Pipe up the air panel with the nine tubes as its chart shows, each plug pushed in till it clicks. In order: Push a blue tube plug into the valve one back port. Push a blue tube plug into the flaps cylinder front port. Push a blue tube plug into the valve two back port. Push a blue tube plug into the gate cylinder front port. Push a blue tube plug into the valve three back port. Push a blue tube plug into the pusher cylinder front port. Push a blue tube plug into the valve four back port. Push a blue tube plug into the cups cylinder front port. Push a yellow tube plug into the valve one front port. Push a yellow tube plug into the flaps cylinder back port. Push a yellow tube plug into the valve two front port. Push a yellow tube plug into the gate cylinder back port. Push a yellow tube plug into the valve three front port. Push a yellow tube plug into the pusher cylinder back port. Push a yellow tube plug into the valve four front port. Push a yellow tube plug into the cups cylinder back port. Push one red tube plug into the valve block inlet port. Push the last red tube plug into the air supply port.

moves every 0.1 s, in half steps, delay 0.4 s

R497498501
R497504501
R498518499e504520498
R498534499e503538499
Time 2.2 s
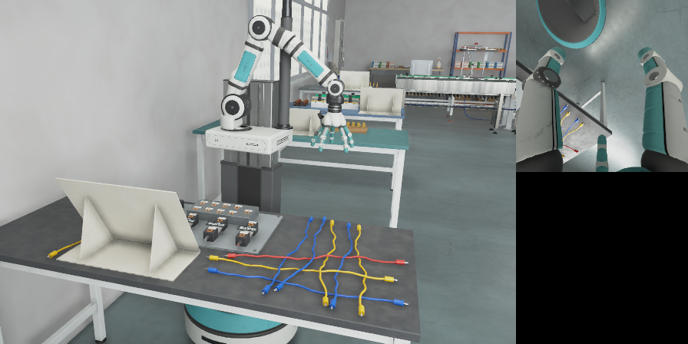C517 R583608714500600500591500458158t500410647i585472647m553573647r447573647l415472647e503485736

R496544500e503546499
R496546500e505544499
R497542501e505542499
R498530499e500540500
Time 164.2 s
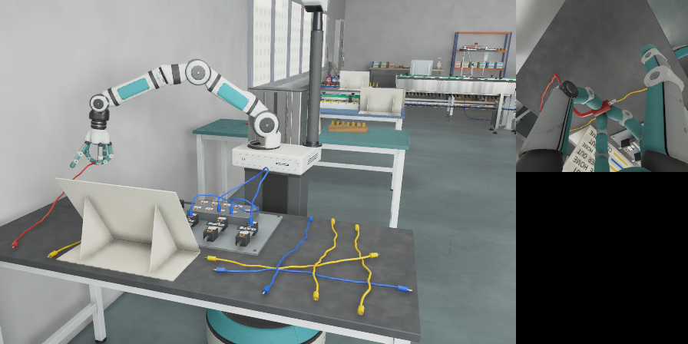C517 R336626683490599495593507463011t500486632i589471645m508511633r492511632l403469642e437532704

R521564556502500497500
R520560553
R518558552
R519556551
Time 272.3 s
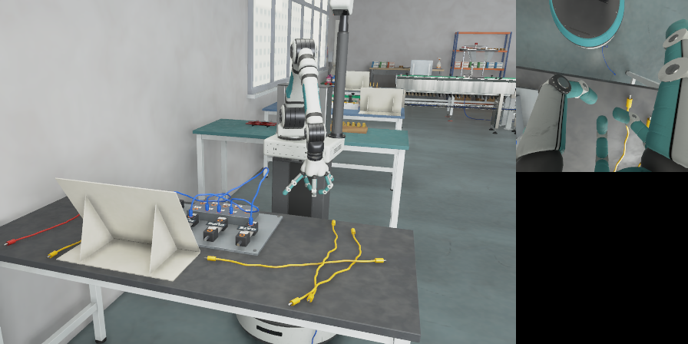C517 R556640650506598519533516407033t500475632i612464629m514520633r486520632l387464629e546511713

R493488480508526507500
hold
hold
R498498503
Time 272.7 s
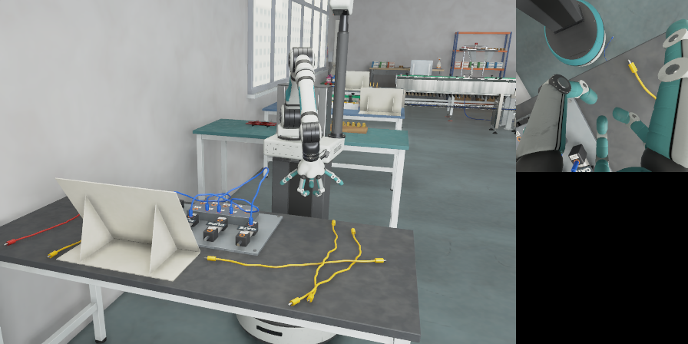C517 R551634637510595530478531408033t500475632i612464629m514520633r486520632l387464629e544519703

Rt500500501
Rt500493506i497501503m505506506r495506506l504501503
Rt500474515i488504510m516522516r483523516l512504510
Rt500452516i479507515m529539516r471540516l521507515
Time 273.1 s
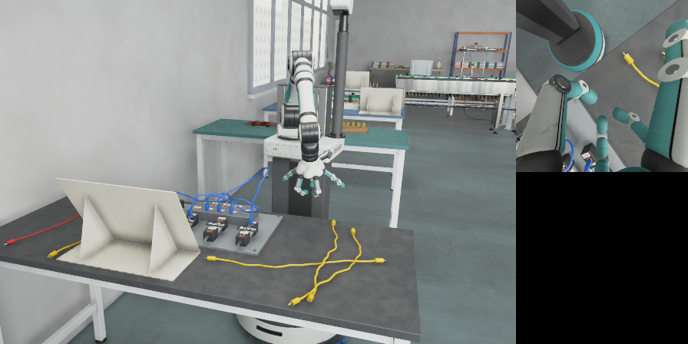C517 R551633635510594531471533410033t500475632i612464629m514520633r486520632l387464629e544520702

Rt500446507i477507514m530541508r470541508l523507514
Ri483505509m524532499r476533499
Rt500480496i491503504m513518496l509503504
Rt500493498
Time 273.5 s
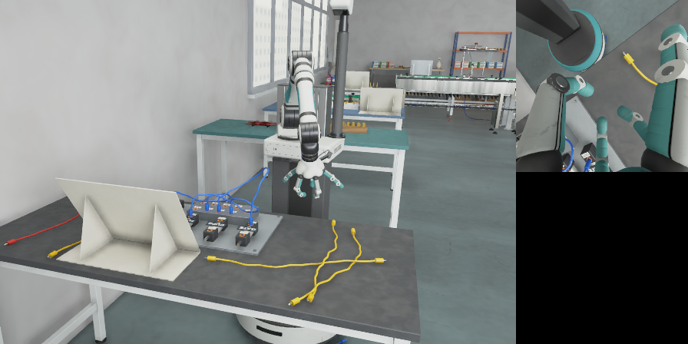C517 R551634635510594531471533410065t500459644i606466635m524533644r476533644l394466635e544520702

hold
Rt500499500
hold
Ri503499499l497499499
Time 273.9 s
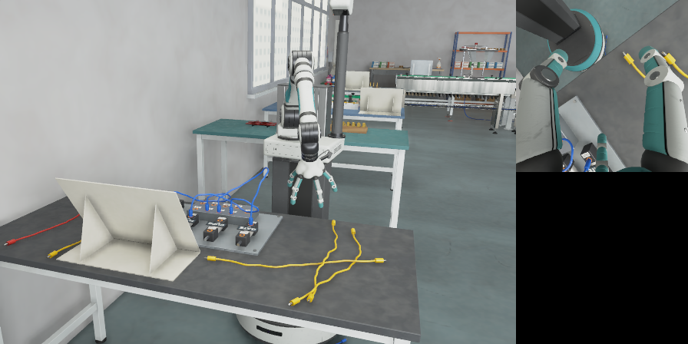C517 R551634635510595531471533410158t500412647i586472646m552571647r448572647l414472646e544520702

Ri511496495l489496495
Ri518494491l487496493
Ri515495491l483494489
Ri513496491l485495490
Ri510497492l486495489
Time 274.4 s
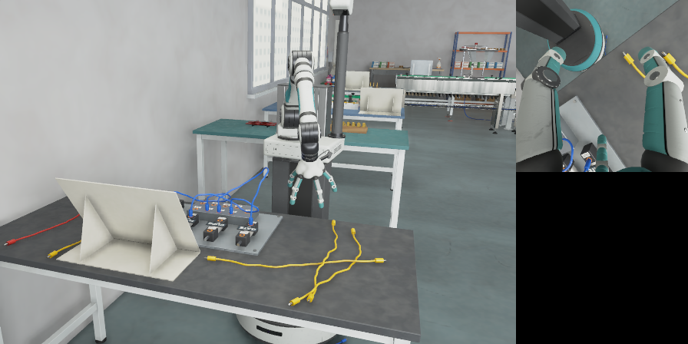C517 R551634635510595531471533410158t500410646i586472646m553573647r447573647l414472646e544520702

Ri509497492
hold
R501498503t500501500i503499497m499499500r501499500
R521498515t500504500m497496500r503496500
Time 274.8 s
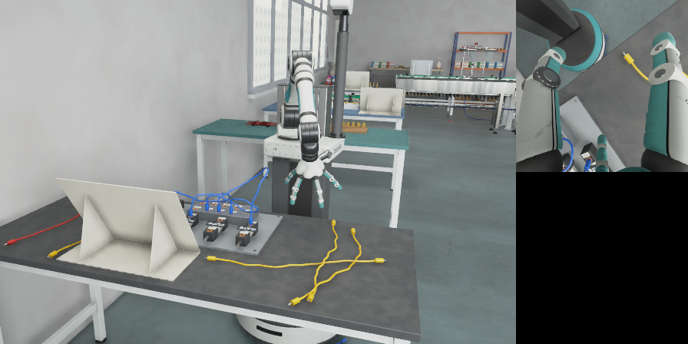C517 R551634635510595531471533410158t500410646i606466635m553573647r447573647l393465635e544520702

R552500530t500508500m495494500r505494500
R584500547t500510500m495492500r506493499
R606500560t500510500m494492500r506492499
R615498565t500508500m494492500r506492500
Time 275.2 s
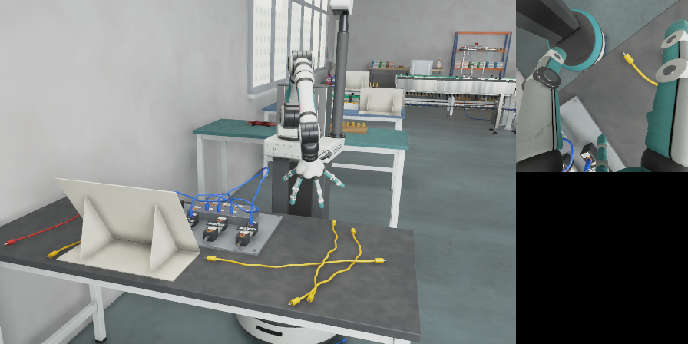C517 R551634636510595531471533410158t500411647i612463629m552572647r448572647l388463629e544519703

R617500566t500507500m494492500r506492500
R617504566t500506500m494491500r506491500
R617508566499498497500t500506500m494491500r506491500
R613520568495492497500t500506500m494491500r506491500
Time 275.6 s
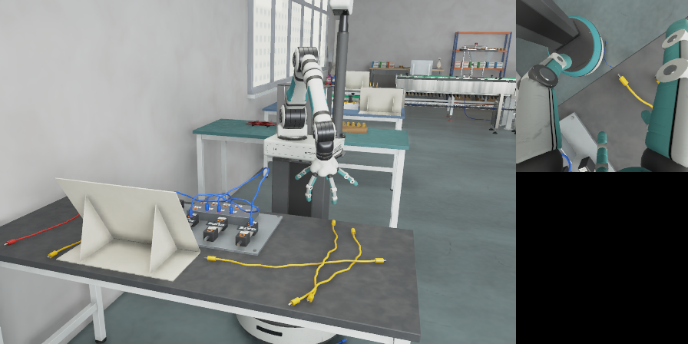C517 R571634646509595531471532410138t500423647i613463629m545562647r455562647l387463629e553514709

R609532571493486496500t500507500m493491500r507491500
R601548573491480495500t500508500m493491500r507491500
R593564571488474493500t500508500m493491500r507491500
R584578570485468494500t500508500m493491500r507490500
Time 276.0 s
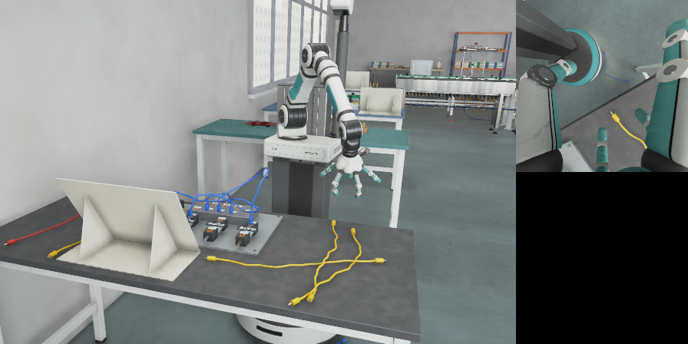C517 R594635658509595531472532410118t500430647i613463629m539553647r461553647l387463629e561512714

R577588570484464495500t500508500m493490496r507490496
R574590568482462494500t500509500m493490492r507490492
R572592567484462495500t500510500m493491489r507491489
R570592566483462497500t500510498m494492489r506491489
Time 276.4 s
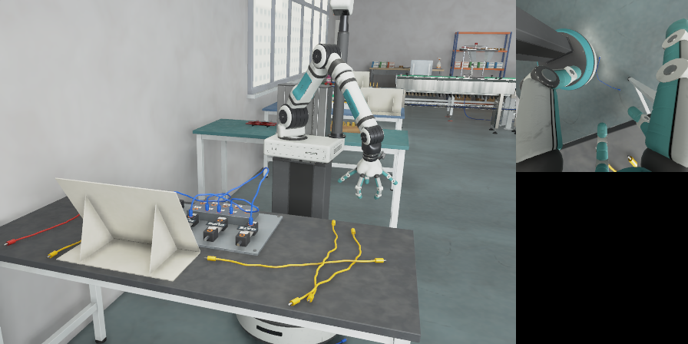C517 R619648675507597524489525404092t500440647i613463629m530541647r470542647l387463629e576515719

R570594566483460497500t500511494m494492493r506492493
R570592566485460498500t500511491m494492497r506491497
R568590565486462501500t500511488m494492499r504495499
R557574554488468500500t500510491m497495499r503496499
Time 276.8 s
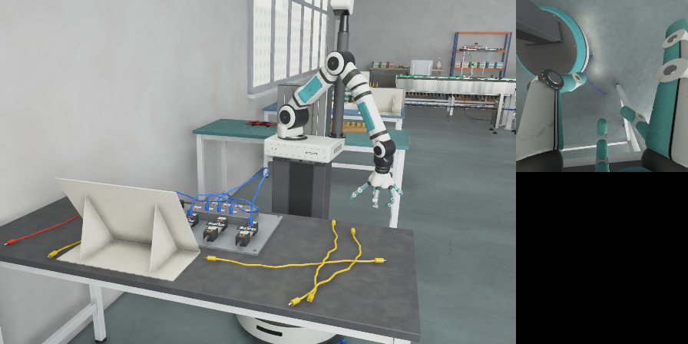C517 R636669690503599514518513402064t500452647i613463629m521529638r479529638l387463629e593524721

R541554540491476499500t500510495m498496500r502497500
R524530523494486499500t500508499m499498500r502497500
Rt500507500
Rt500505500
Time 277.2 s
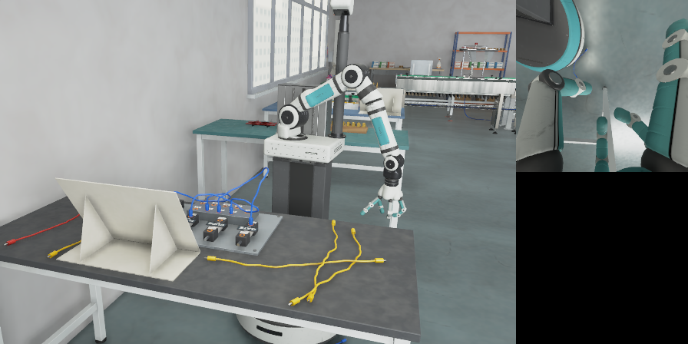C517 R651689704500600503546503411039t500466636i613463629m514520633r485520633l387463629e610538727

Rt500503499m499499499r501499499
Rm499500500r499500500
Rt500501500r499500500
R498500499r500500501
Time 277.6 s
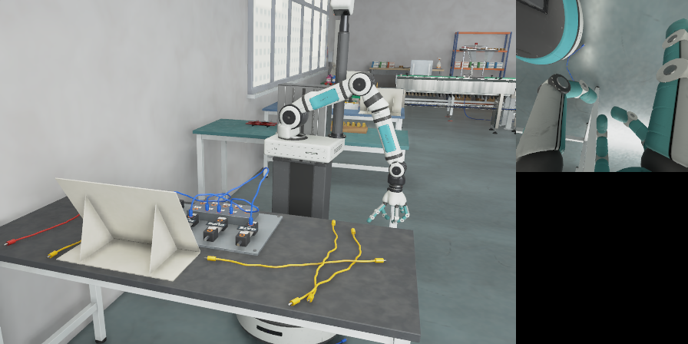C517 R656695708500600499553500415029t500475633i613463629m513517633r487518633l387463629e613541729

R497500498
hold
R498498499
Rr500500499
hold
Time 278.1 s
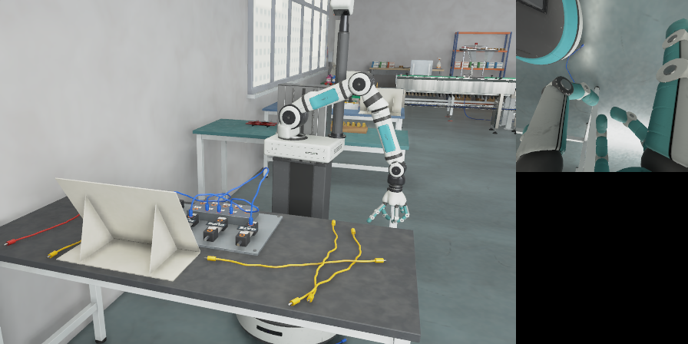C517 R656695707500600500553500415026t500479633i613463629m512517633r487517633l387463629e613542729

B500498500
B500489500
B500475500
R494494503500500500500 B500460500
B500450500
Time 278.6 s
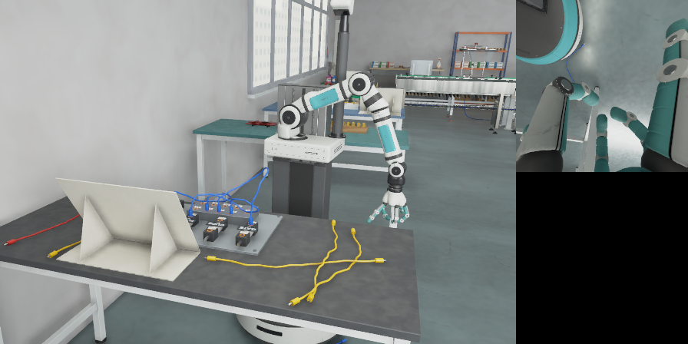C517 R655695707500600500553500415026t500479633i613463629m512517633r488517632l387463629e613542729

R497498501 B501444500
B501443501
B500446501
B500453500
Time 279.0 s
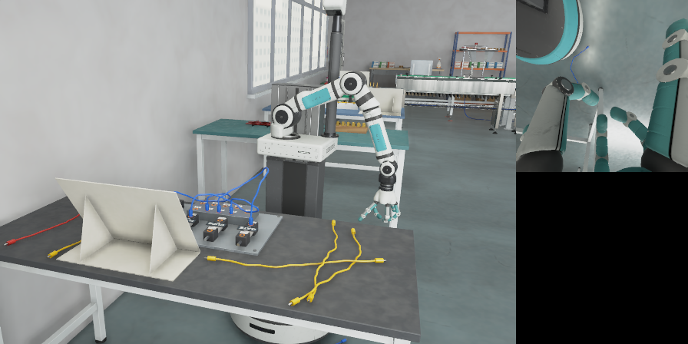C517 R644695713500600500553500415026t500479633i613463629m512517633r488517632l387463629e604541733

B500463500
B500477500
hold
hold
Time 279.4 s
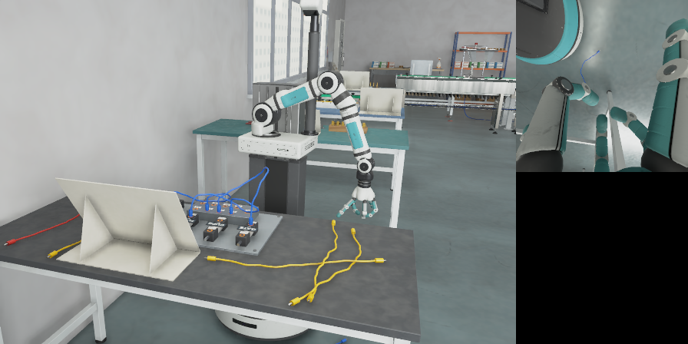C517 R619695724500600500553500415026t500479633i613463629m512517633r488517632l387463629e577542746

hold
hold
hold
hold
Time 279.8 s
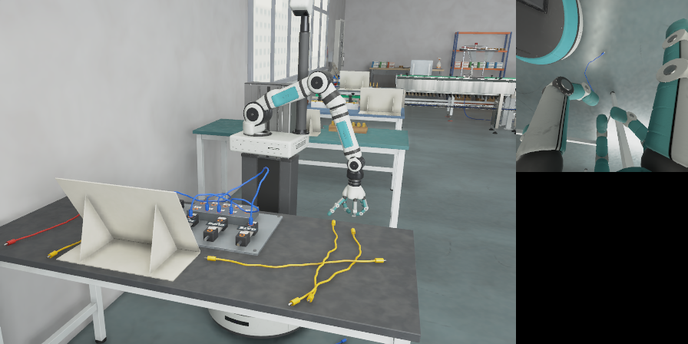C517 R615695726500600500553500415026t500479633i613463629m512517633r488517632l387463629e572542748

hold
hold
R497500501
R497504501e501510498
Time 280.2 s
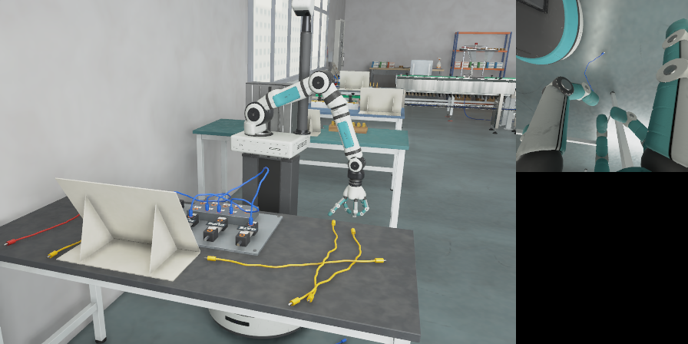C517 R615695726500600500553500415026t500479633i613463629m512517633r488517632l387463629e572542748

R497512501e501516498
R500518500e500524500
R500524500e500530500
R497530501e500534500
R497534501e503540499
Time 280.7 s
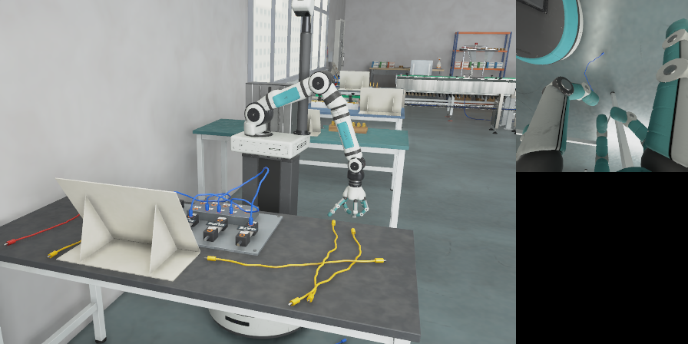C517 R614696726500600500553500415026t500479633i613463629m512517633r488517632l387463629e572543748

R500542500e504546498
R500548500e505550499
R497546501e504550498
R497542501e503546499
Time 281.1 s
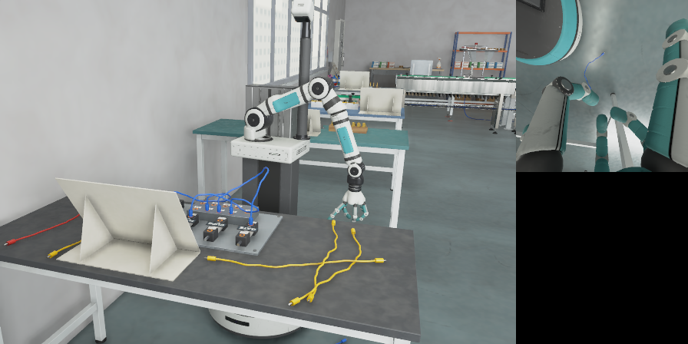C517 R614702726500600500553500415026t500479633i613463629m512517633r488517632l387463629e572548748

R497542501e503546499
R498540499e501544498
R498538499e500542500
R499538502e500542500
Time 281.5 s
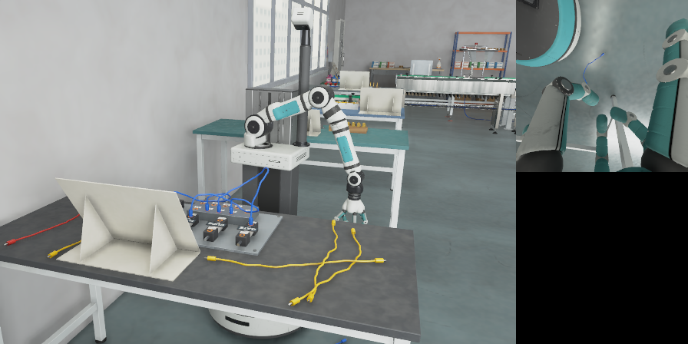C517 R615714726500600500553500415026t500479633i613463629m512517633r488517632l387463629e573560748

R499540502e502544501
R497540501e503546499
R498538499e501544498
R498536499e500542500
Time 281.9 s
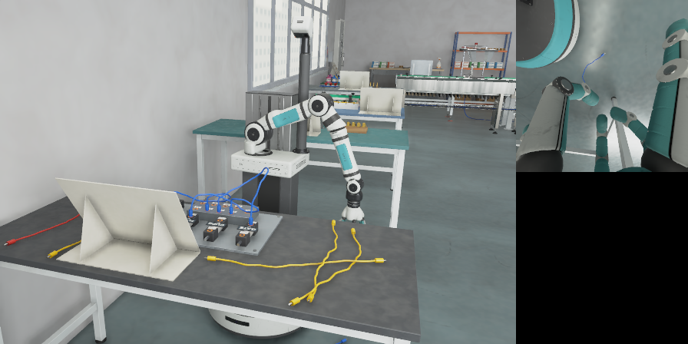C517 R615723726500600500553500415026t500479633i613463629m512517633r488517632l387463629e573570748

R499540502e500544500
R499544502e503548499
R500540500e503546499
R498536499e500542500
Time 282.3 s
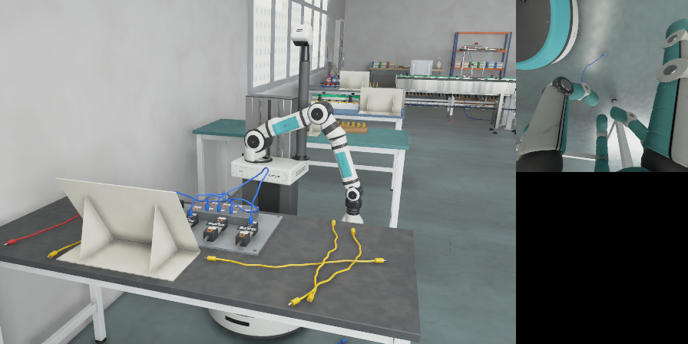C517 R615732726500600500553500415026t500479633i613463629m512517633r488517632l387463629e572579748

R497540501e501544498
R497542501e503544499
R500538500e503542499
R500534500e500538500
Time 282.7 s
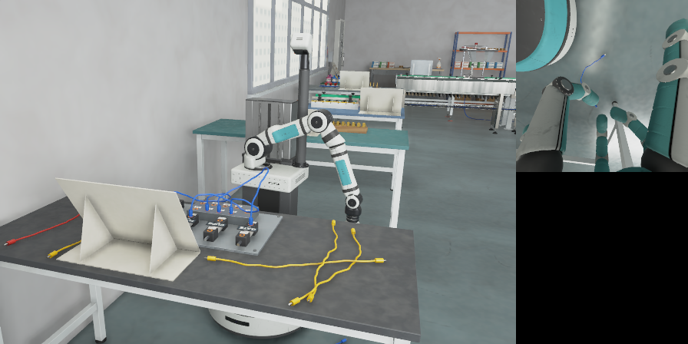C517 R615740726500600500553500415026t500479633i613463629m512517633r488517632l387463629e573586748

R499534502e500538500
R497536501e500540500
R498540499e501544498
R498538499e501544498
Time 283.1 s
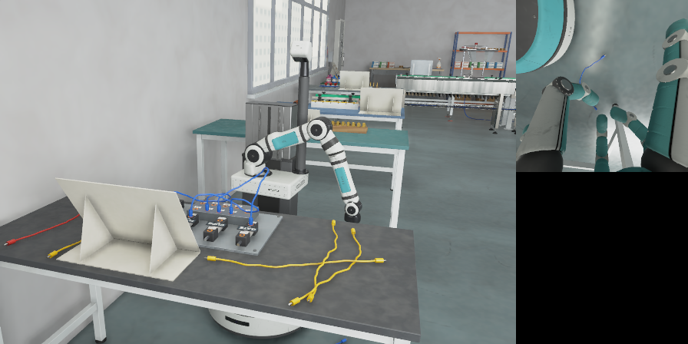C517 R615750726500600500553500415026t500479633i613463629m512517633r488517632l387463629e573597748

R500540500e503544499
R499538502e503542499
R499536502e500540500
R500536500e500542500
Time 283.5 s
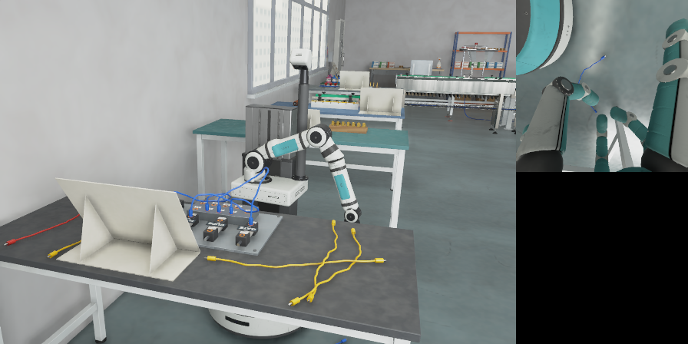C517 R614758726500600500553500415026t500479633i613463629m512517633r488517632l387463629e573603748

R498538499e500544500
R498540499e501544498
R497540501e503544499
R500538500e502542501
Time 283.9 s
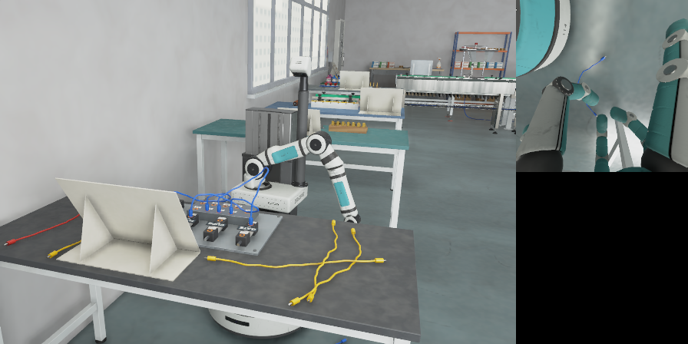C517 R615768726500600500553500415026t500479633i613463629m512517633r488517632l387463629e573614748

R500536500e500542500
R500538500e500544500
R499542502e503546499
R499540502e503544499
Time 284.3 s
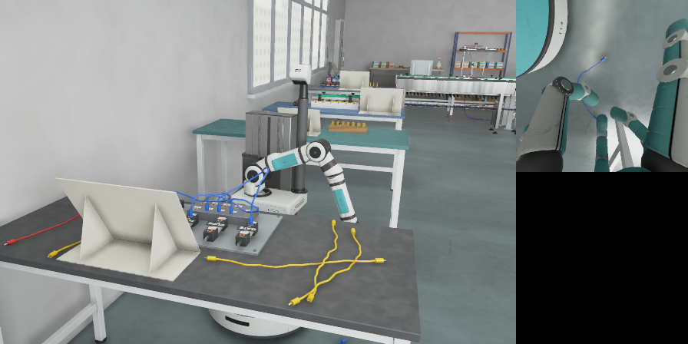C517 R614777726500600500553500415026t500479633i613463629m512517633r488517632l387463629e573623748

R500536500e500540500
R498534499e498540499
R498530499e497536501
R500524500e497530501
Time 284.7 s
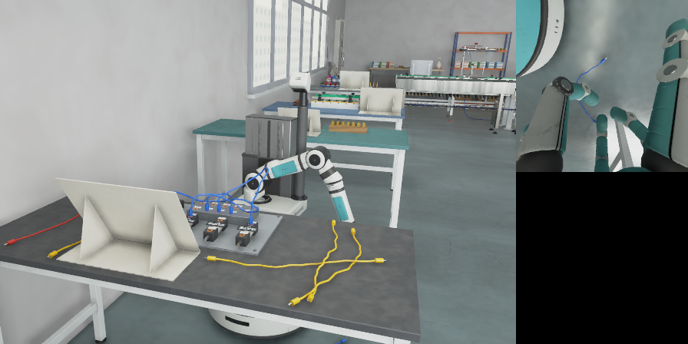C517 R615785726500600500553500415026t500479633i613463629m512517633r488517632l387463629e573630748

R500518500e500524500
R500512500e501516498
R500506500
hold
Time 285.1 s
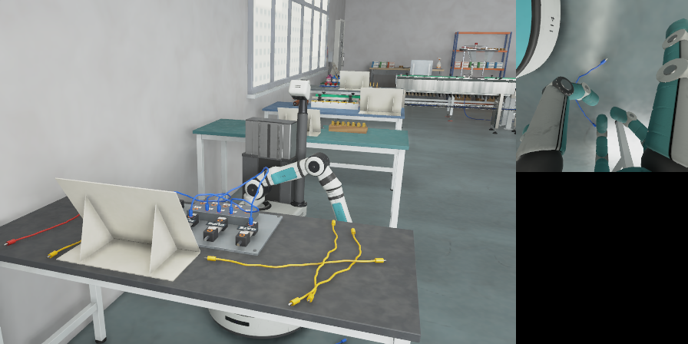C517 R614793726500600500553500415026t500479633i613463629m512517633r488517632l387463629e572640748

hold
hold
R500504500e500508500
R498514499e500518500
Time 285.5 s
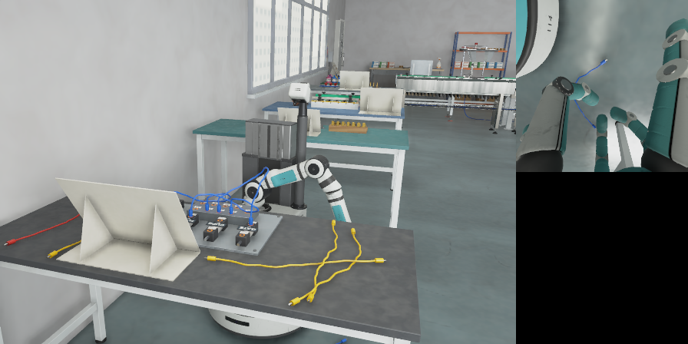C517 R615795726500600500553500415026t500479633i613463629m512517633r488517632l387463629e572641748

R497528501e500532500
R499540502e503544499
R500552500e505552499
R500550500e504552498
R497544501e503548499
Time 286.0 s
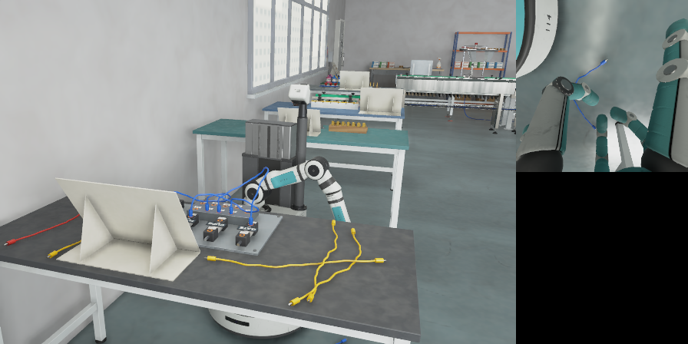C517 R614798726500600500553500415026t500479633i613463629m512517633r488517632l387463629e572645748

R497538501e500542500
R500540500e501544498
R500542500e503546499
R500540500e501544498
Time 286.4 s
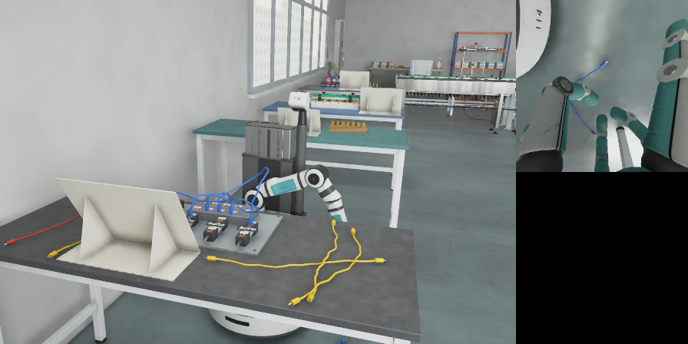C517 R614809726500600500553500415026t500479633i613463629m512517633r488517632l387463629e573656748

R500536500e500542500
R500536500e500540500
R497530501e497534501
R497516501e497522501
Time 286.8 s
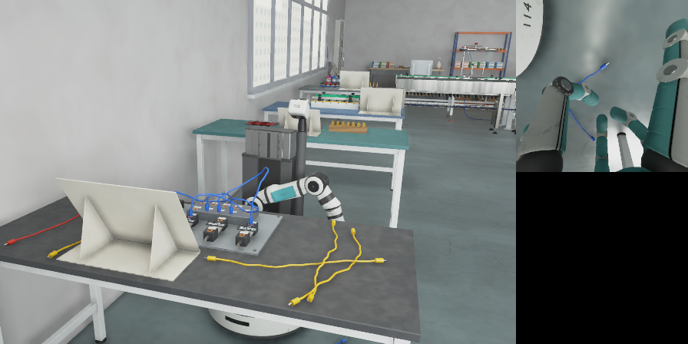C517 R615818726500600500553500415026t500479633i613463629m512517633r488517632l387463629e573665748

hold
hold
hold
hold
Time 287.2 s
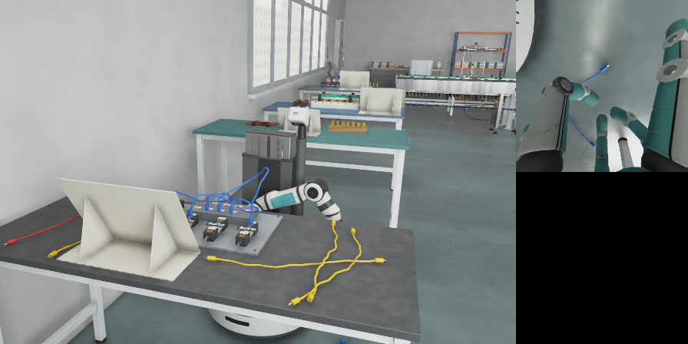C517 R614825726500600500553500415026t500479633i613463629m512517633r488517632l387463629e572672748

hold
R502524501
R503550502500498500500
R502570504500496500500
R504576505
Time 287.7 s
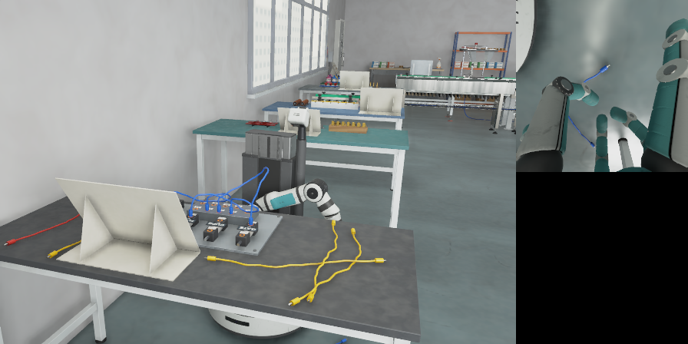C517 R614825726500600500553500415026t500479633i613463629m512517633r488517632l387463629e572672748

R503580506501498498500
R504578505501496498500
R502568504
R502552504498498499500
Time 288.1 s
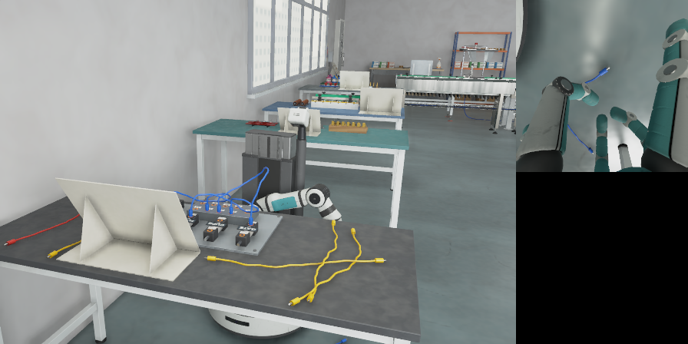C517 R615837727499600500555500416026t500479633i613463629m512517633r488517632l387463629e577684746

R502528501
hold
hold
hold
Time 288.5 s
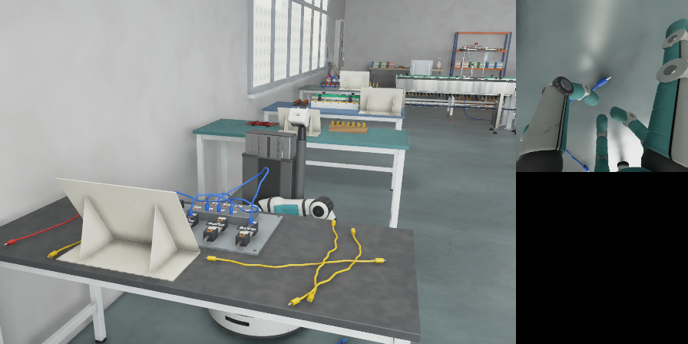C517 R616853728500600500556501417026t500479633i613463629m512517633r488517632l387463629e581697745

hold
hold
R502498501
hold
hold
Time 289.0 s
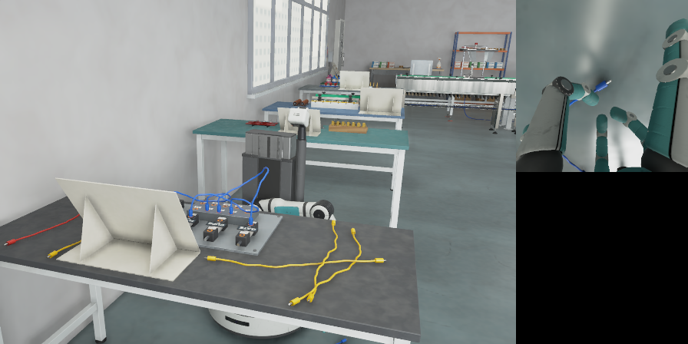C517 R616855728500600500556500417026t500479633i613463629m512517633r488517632l387463629e581698745

hold
R500530500500502500500
R501562498500504500500
R498570499500504500500
R501560498499504497500
R501548498
